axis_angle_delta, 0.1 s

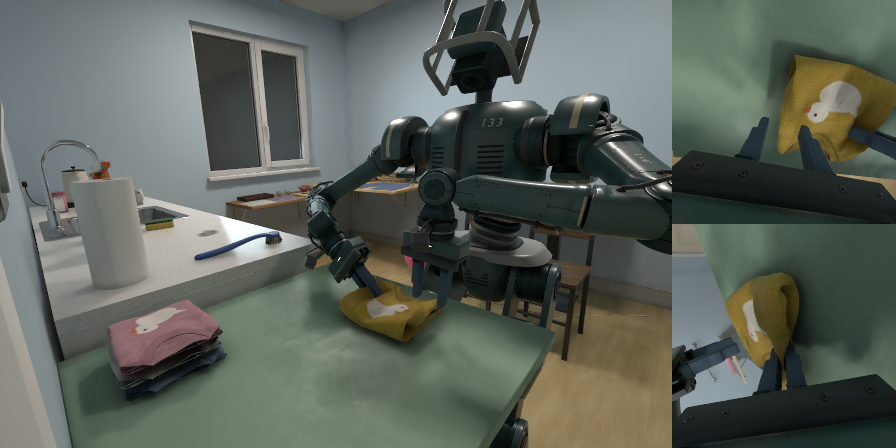R 386 -67 866, -1 77 -63, 1 -63 -77, 8. L 383 67 902, 0 -9 -100, 1 -100 9, 42. Base. Camera 897 369 1182, -66 -71 -23, -72 69 -5

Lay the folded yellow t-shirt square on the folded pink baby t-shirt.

right position: 0.0 0.0 0.0; rotation: 0.90 -0.01 0.43 0.1; gripper: 0.6
left position: 0.0 -0.2 -0.2
base: 0.0 0.0 0.0
